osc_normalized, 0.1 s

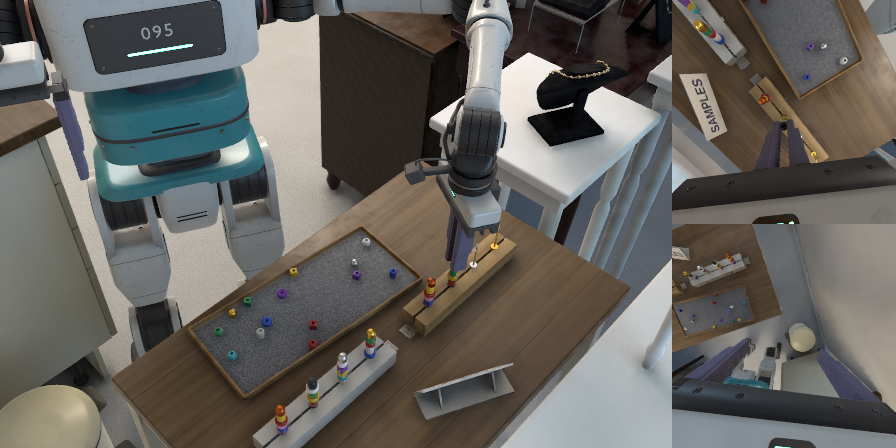R 425 -200 384, 0 0 -100, 0 -100 0, 128. L 479 383 96, 0 0 -100, -100 4 0, 12. Camera 1153 -36 966, -66 21 -72, 30 95 0

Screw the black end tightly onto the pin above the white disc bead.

[0.000, 0.000, 0.000, 0.000, 0.000, 0.000, -1.00, 0.000, 0.001, 0.000, -0.012, 0.004, -0.330, 0.87]
